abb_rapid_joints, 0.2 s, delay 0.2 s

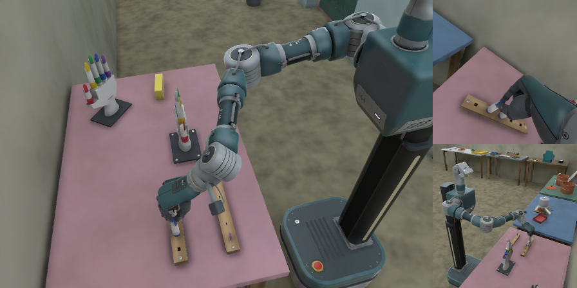R joints 83 4 -92 72 41 -76 83, 665 118 105, 12 1 -99, 99 -12 12, 0, tips 15 40 124, 16 54 125, 6 45 62, -10 43 56, -22 42 51. Torso joints 675. Base. Camera 638 562 856, -14 -65 -74, -97 24 -4
MoveAbsJ [82.9,4.5,-91.8,72.1,40.5,-75.6,82.9], vmax, fine, tool0;
g_MoveTo 0.0;
Set_thumb [15.3,40.3,123.7];
Set_index [16.3,53.7,125.4];
Set_middle [6.4,45.2,62.4];
Set_ring [-10.4,43.2,55.7];
Set_little [-21.9,41.6,51.1];
Set_torso [675.4];
Set_base [0.0,0.0,0.0];

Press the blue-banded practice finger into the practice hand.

MoveAbsJ [83.1,4.7,-91.5,72.7,40.9,-76.3,82.7], vmax, fine, tool0;
Set_thumb [17.8,51.1,119.9];
Set_index [18.1,41.4,120.6];
Set_middle [6.3,44.6,62.5];
Set_ring [-10.1,42.6,55.9];
Set_little [-21.3,40.8,51.3];
Set_base [0.0,-0.1,0.0];
